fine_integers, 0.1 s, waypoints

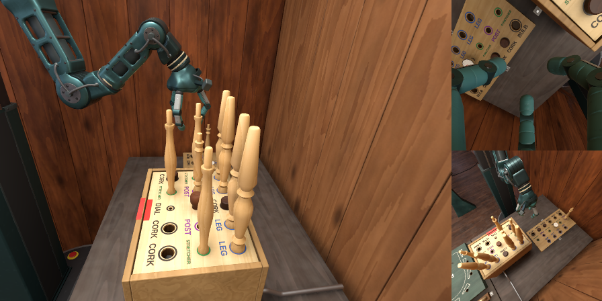R 483 -57 322, 4 -2 -100, -99 -14 -4, 53, tips 0 -35 152, 30 17 152, -30 17 152. Base. Camera 486 -723 557, 16 88 -44, 99 -14 8
48312,-5741,32203,-23636,20459,-672,5281,0,-3496,15213,3017,1742,15225,-2972,1716,15227,0,0,0

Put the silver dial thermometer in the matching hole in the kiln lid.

50483,-1569,27949,-24693,19206,-537,5301,0,-3504,15211,3042,1721,15219,-2997,1695,15221,25,0,3
